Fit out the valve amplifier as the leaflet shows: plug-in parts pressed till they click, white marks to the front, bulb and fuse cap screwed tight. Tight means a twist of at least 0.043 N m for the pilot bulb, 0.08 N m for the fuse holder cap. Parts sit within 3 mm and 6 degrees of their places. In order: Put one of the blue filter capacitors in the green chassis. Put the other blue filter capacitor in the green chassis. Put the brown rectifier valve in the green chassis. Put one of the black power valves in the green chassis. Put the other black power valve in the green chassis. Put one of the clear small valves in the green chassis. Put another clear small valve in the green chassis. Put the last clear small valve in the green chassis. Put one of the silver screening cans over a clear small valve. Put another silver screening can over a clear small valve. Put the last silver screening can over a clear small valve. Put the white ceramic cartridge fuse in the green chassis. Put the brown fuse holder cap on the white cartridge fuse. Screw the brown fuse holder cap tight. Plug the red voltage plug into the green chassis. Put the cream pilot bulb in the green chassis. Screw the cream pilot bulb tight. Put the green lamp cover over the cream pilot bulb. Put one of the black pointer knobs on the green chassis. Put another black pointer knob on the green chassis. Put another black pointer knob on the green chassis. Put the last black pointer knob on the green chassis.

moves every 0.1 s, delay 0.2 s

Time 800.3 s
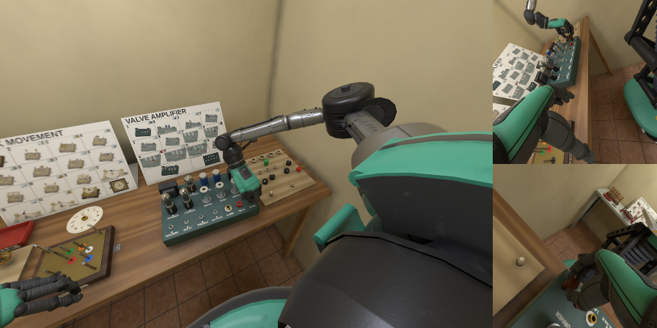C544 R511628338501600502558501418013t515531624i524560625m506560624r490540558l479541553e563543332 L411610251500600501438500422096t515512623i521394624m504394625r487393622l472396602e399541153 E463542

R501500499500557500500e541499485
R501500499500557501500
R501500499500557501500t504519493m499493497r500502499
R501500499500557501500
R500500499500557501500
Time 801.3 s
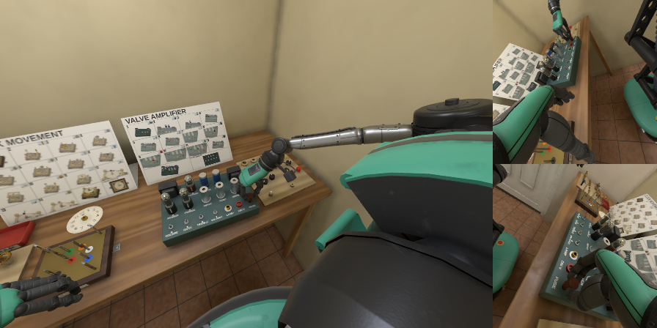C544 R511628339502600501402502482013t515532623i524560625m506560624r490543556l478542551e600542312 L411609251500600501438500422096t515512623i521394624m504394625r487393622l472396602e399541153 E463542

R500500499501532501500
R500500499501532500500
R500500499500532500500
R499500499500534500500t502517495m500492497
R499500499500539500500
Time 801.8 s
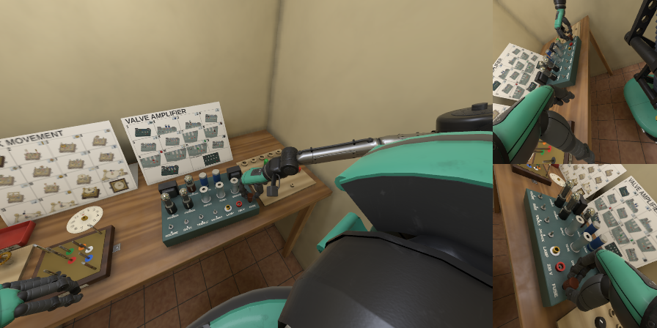C544 R511628339501600501410501543013t515533623i524561625m506560624r490543556l478542551e605542307 L411609251500600501438500422096t515512623i521394624m504394625r487393622l472396602e399541153 E463542

R499500499501545500500
R499500500501551500500e469504531
R499500500501555500500
R500500500501557499500
R500500500500554499500e449507532
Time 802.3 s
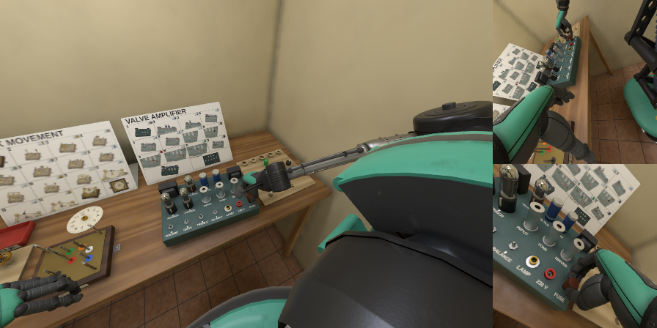C544 R511628339500600500463500593013t515533624i524561625m506561624r490543556l478542551e598544314 L411609251500600501438500422096t515512623i521394624m504394625r487393622l472396602e399541153 E463542

R500500500500546499500
R500500500500534499500
R500500500500519499500
hold
hold
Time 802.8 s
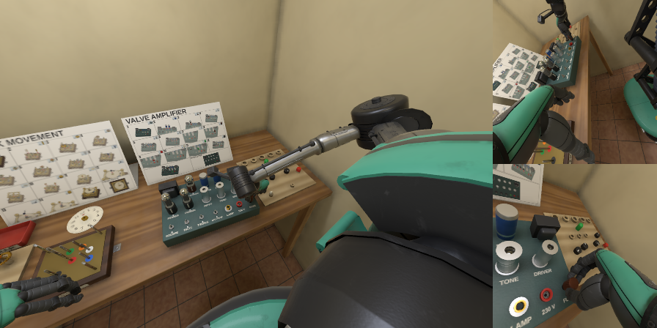C544 R511628338500600501546499589013t515532624i524560625m506560624r490543556l478542551e577547327 L411610251500600501438500422096t515512623i521394624m504394625r487393622l472396602e399541153 E463542

Rt502516494m500493497
Rt501507498i499496499m500497499
Rt500499500i500501500m500501500
Rt500499500
Rt500499500i500502500m500502500
Rt500498500i500502500m500502500
Rt500497500i500504500m500504500
Rt500497500
Ri500503500m500503500r500498503l501498502
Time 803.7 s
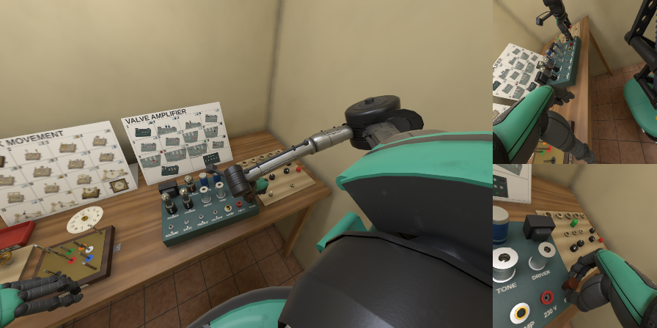C544 R511628339500600501551499586019t515529624i524563625m506563624r490543556l478542551e575548328 L411610251500600501438500422096t515512623i521394624m504394625r487393622l472396602e399541153 E463542

Rm500502501r500499503l500499503
Rt500499500m500502501r500498506l500498505
R500499500500492500500i499501500r500500504l500499504
R500499500500480500500r500500502
R501500500500466500500r500500502l501500502
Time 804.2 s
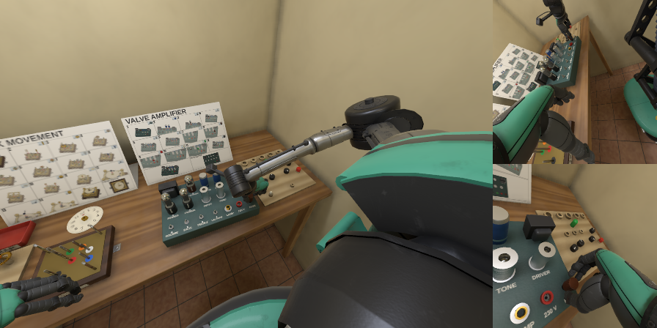C544 R511628338500600501550499587026t515526624i524567625m506567625r490541561l478540555e575548328 L411610251500600501438500422096t515512623i521394624m504394625r487393622l472396602e399541153 E463542

R501500500500453500500r500500502
R501499500500446500500r500500502l500500502
R500499499500443501500r500500502
R500499499500446501500l500500501
R501500499501450501500r500499501
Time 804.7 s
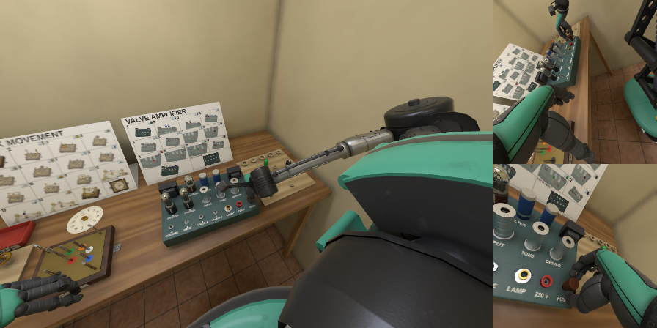C544 R511628339502600500478500598027t515526624i523568625m506567625r490541564l478539559e591545320 L411610251500600501438500422096t515512623i521394624m504394625r487393622l472396602e399541153 E463542

R500500500500456501500r500499501
R500500501500461501500
R500499501500465501500
R500499501500468501500
R500499501499469501500
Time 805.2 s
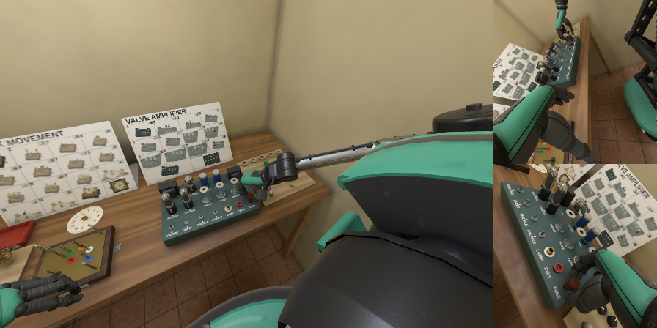C544 R511629338502600501414501551027t515526624i523568625m506567625r490540566l478539559e604542307 L411610251500600501438500422096t515512623i521394624m504394625r487393622l472396602e399541153 E463542

R500499501499468501500
R500500501500466500500
R499499500500464500500
R499499500500458500500
R500499500500450501500
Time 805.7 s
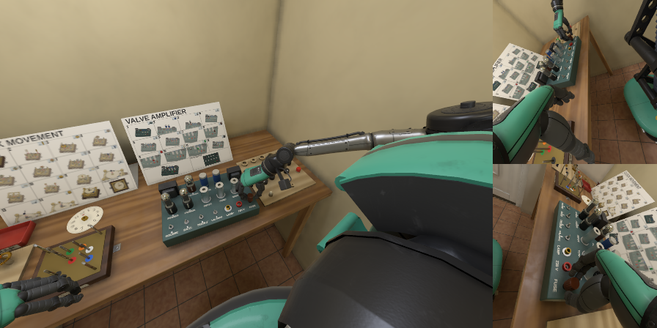C544 R511629338502600501400502495027t515526624i523568625m506567625r490540566l478539559e603542310 L411610251500600501438500422096t515512623i521394624m504394625r487393622l472396602e399541153 E463542

R500500499499445500500e465503529
R499500499499443500500
R499499501500443500500
R500500500500443499500e456504523
R501500500501443499500
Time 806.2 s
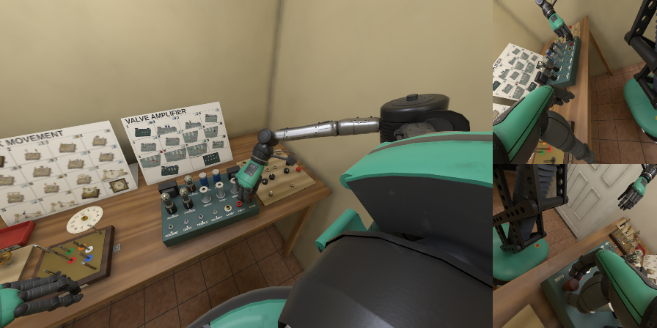C544 R511628338500600501444500417027t515526624i523568625m506567625r490540566l478539559e588544322 L411609251500600501438500422096t515512623i521394624m504394625r487393622l472396602e399541153 E463542

R500500500501442499500e456499517
R500500500501442498500
R500499501501443498500
R501500501501443499500e471494507
R501500500501443499500
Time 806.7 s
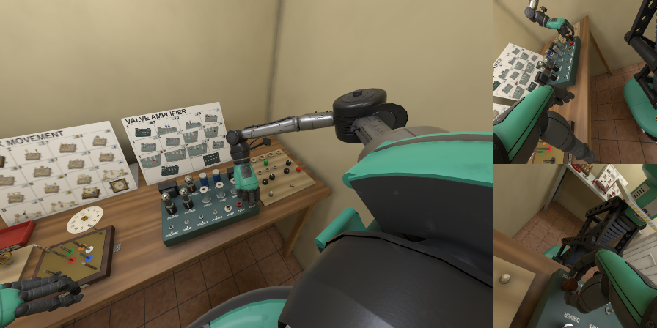C544 R511628338499600500541501409027t515526624i523568625m506567625r490540566l478539559e567545331 L411610251500600501438500422096t515512623i521394624m504394625r487393622l472396602e399541153 E463542

R501500501502450499500e484491503
R501500501502460499500
R500500501501475499500
R500500500
hold
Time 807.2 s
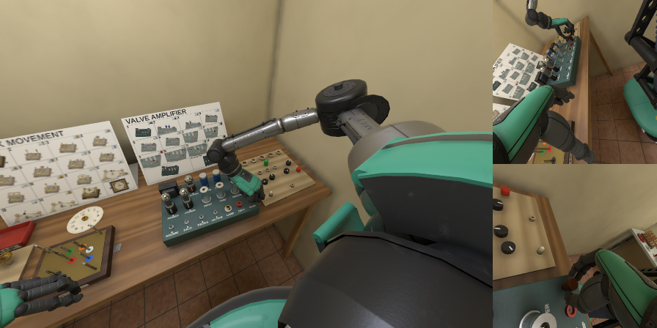C544 R511628338500600501596500472027t515526624i523568625m506567625r490540566l478539559e558542333 L411610251500600501438500422096t515512623i521394624m504394625r487393622l472396602e399541153 E463542

hold
Rt500504500i500496500m500496500
Rm500495500
Rt500504500i500496500m500495500
Rt500504500i500496500m500495500
Rt500499500i500496500
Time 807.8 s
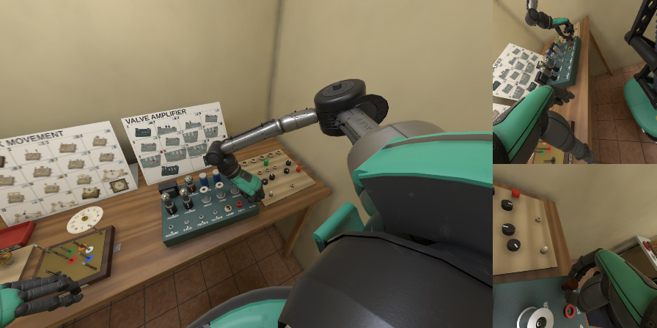C544 R511628338500600501597500475021t515529624i523565625m506564625r490540566l478539559e557542333 L411610251500600501438500422096t515512623i521394624m504394625r487393622l472396602e399541153 E463542

Rt501503499i500499499m500499499
Rt501512496i499496498m500496497r500500497l501500498
Rt502520493i499493497m500493496
R500499500500504500500t502520494i499492498r500500497l501500497
R501499500500514500500t502519494i499491498m499492497r500500497
R501499500500528500500r500500497l501500498e505502499
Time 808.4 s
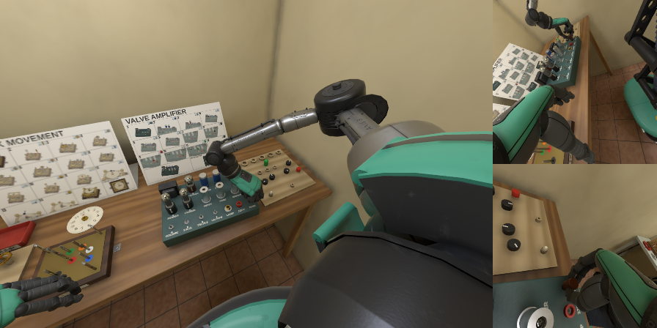C544 R511628338500600501597500475014t515531623i523561625m506560624r490540564l479539558e557542333 L411610251500600501438500422096t515512623i521394624m504394625r487393622l472396602e399541153 E463542

R501499500500542500500i498491497r500500497l500500498
R501500499500552500500r500500497l500500498e517504497
R501500499500557501500
R501499499500558501500r500501498l500501498e531502493
R501499499500557501500
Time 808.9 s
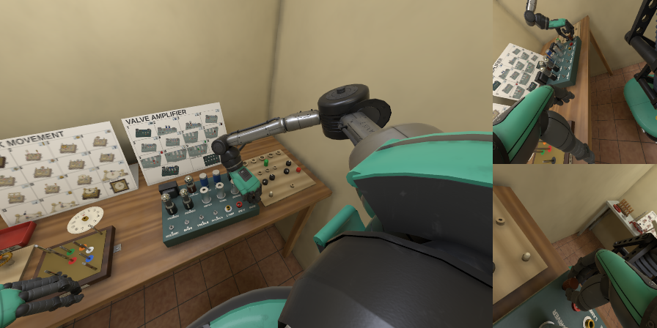C544 R511629338501600501569500428013t515532624i523561625m506559624r490540560l479540554e560544332 L411610251500600501438500422096t515512623i521394624m504394625r487393622l472396602e399541153 E463542

R501500499499557501500
R501500499499558501500r500501499l500501499
R501499499500558501500e544495480
R501499499500557501500
R500500499500557501500r499501499
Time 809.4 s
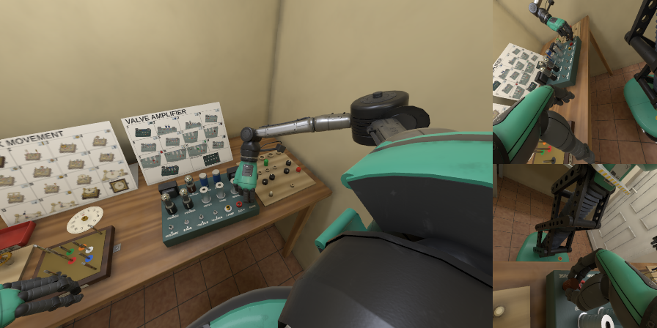C544 R511629338501600501474501404013t514532624i523561625m505559624r490541557l478541552e578545327 L411610251500600501438500422096t515512623i521394624m504394625r487393622l472396602e399541153 E463542

R501500499500557501500
R501500499500554501500
R501500499500547501500
R500500499500541501500
R500500499500536501500
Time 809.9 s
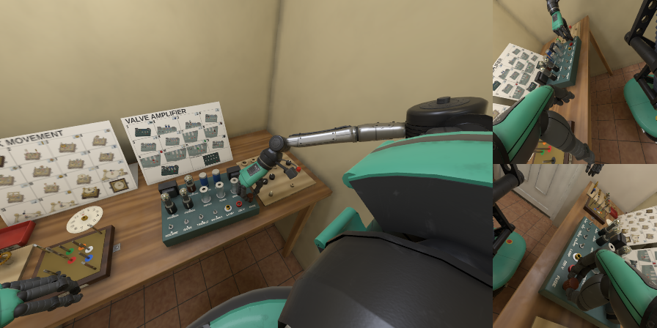C544 R511629339502600501404502471013t514532624i523561625m505560625r490542556l478541551e598543314 L411609251500600501438500422096t515512623i521394624m504394625r487393622l472396602e399541153 E463542

R500500499500533501500
R500500499501532500500
R500500498501532500500
R500500499500533500500
R500500499500536500500
